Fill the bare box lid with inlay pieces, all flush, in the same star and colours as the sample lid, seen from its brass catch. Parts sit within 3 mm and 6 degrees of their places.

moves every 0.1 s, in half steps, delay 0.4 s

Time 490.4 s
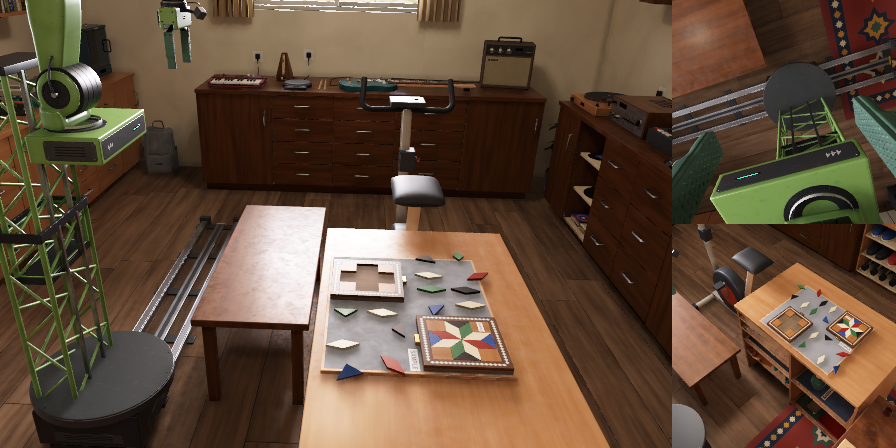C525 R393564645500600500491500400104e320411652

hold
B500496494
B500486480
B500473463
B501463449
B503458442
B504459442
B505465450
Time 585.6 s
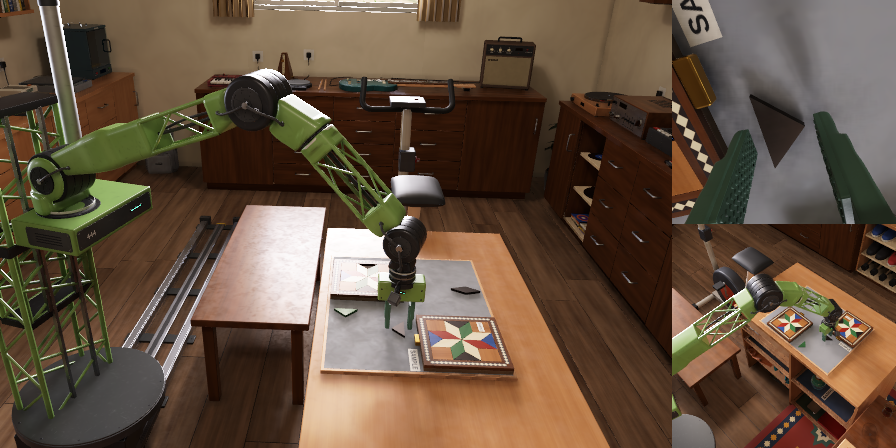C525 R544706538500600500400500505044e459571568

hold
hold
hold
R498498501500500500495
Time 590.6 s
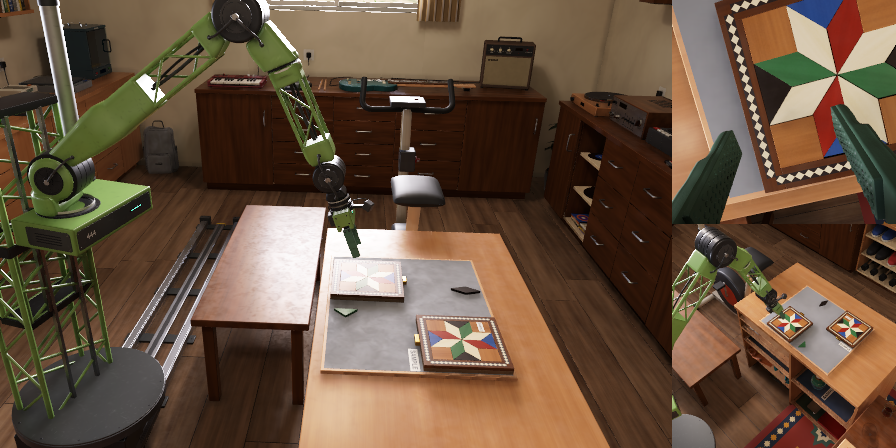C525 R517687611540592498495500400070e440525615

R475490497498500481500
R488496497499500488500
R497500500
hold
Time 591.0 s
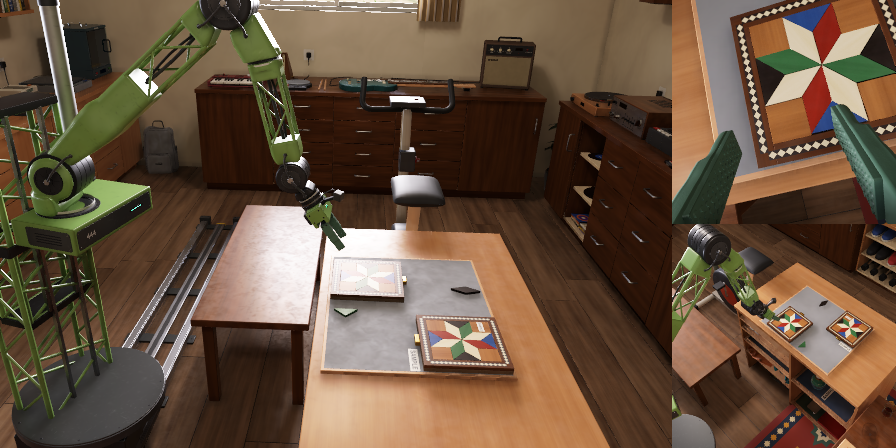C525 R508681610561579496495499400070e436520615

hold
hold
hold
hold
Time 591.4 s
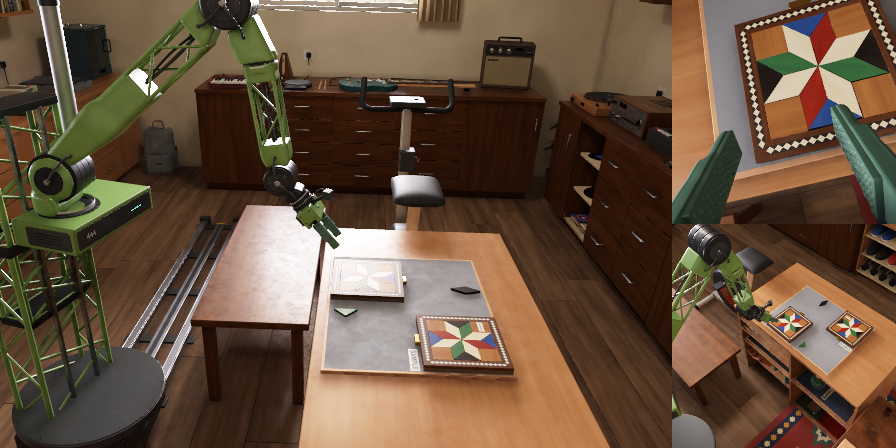C525 R506681610565576496495499400070e436520614

hold
hold
hold
hold
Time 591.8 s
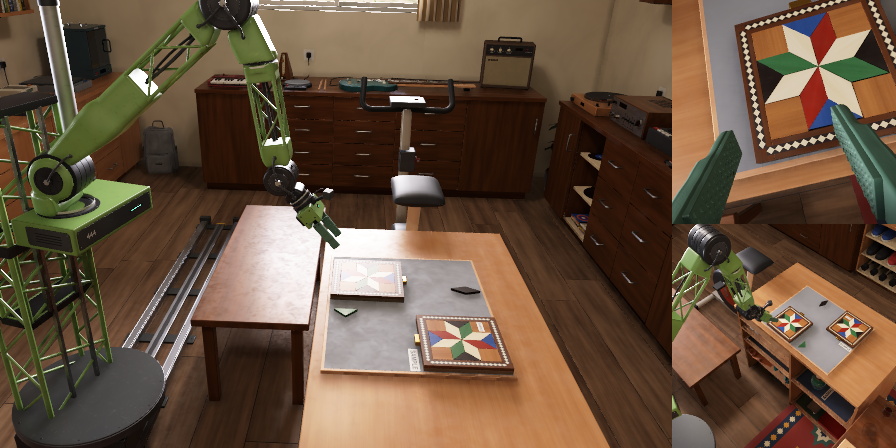C525 R506681610565576496495499400070e436520614

hold
hold
hold
hold
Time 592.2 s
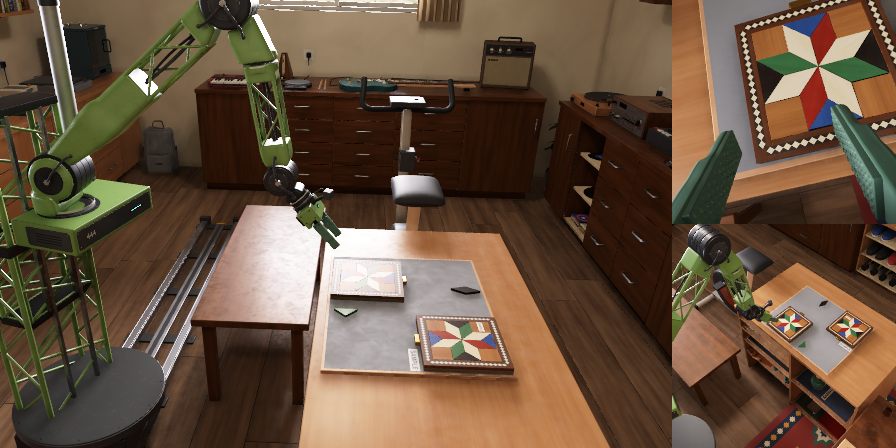C525 R506681610565576496495499400070e436520614

done
